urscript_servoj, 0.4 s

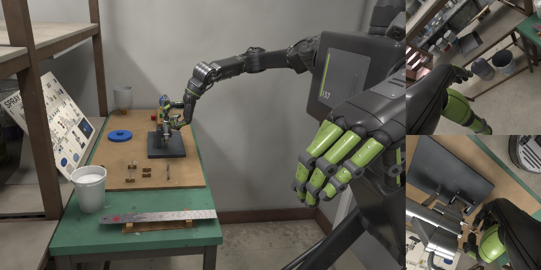R joints 47 71 -57 115 -125 64 49, 511 -351 150, 92 -2 -39, -38 8 -92, 4, tips 18 33 106, 18 61 108, 6 43 74, -10 40 65, -21 39 58. L joints 53 111 -31 130 98 -67 30, 333 386 352, 0 0 -100, -100 0 0, 96, tips 15 12 123, 21 -106 124, 4 -106 125, -13 -107 122, -28 -104 102. Torso joints 453. Base. Camera 559 648 534, -17 -90 -40, -98 17 4
servoj([0.8228, 1.2355, -0.9921, 1.9999, -2.1772, 1.1247, 0.8531]) # right
rq_move(243) # right
set_thumb([0.018, 0.033, 0.106]) # right
set_index([0.018, 0.061, 0.108]) # right
set_middle([0.006, 0.043, 0.074]) # right
set_ring([-0.010, 0.040, 0.065]) # right
set_little([-0.021, 0.039, 0.058]) # right
servoj([0.9307, 1.9392, -0.5331, 2.2690, 1.7110, -1.1750, 0.5213]) # left
rq_move(0) # left
set_thumb([0.015, 0.012, 0.123]) # left
set_index([0.021, -0.106, 0.124]) # left
set_middle([0.004, -0.106, 0.125]) # left
set_ring([-0.013, -0.107, 0.122]) # left
set_little([-0.028, -0.104, 0.102]) # left
set_torso([0.453])
set_base([0.000, 0.000, 0.0000])

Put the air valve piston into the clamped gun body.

servoj([0.8360, 1.2270, -0.9854, 1.9833, -2.1628, 1.1365, 0.8356]) # right
set_middle([0.006, 0.043, 0.075]) # right
set_ring([-0.010, 0.040, 0.066]) # right
set_little([-0.021, 0.039, 0.059]) # right
